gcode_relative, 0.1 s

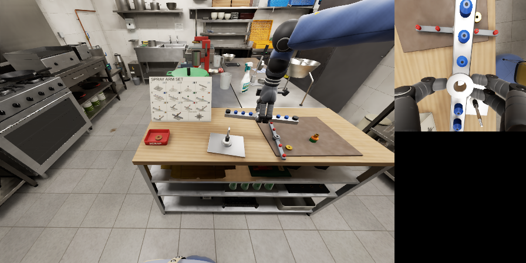R 746 -250 1014, 0 -1 -100, -100 7 0, 43, tips 0 -35 161, 15 30 160, -15 29 159. Base. Camera 141 4 1410, 75 9 -65, 12 -99 -1

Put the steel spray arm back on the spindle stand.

G91 G1 X-9.2 Y21.3 Z0.0 A0.0 B0.0 C0.0 S27.8
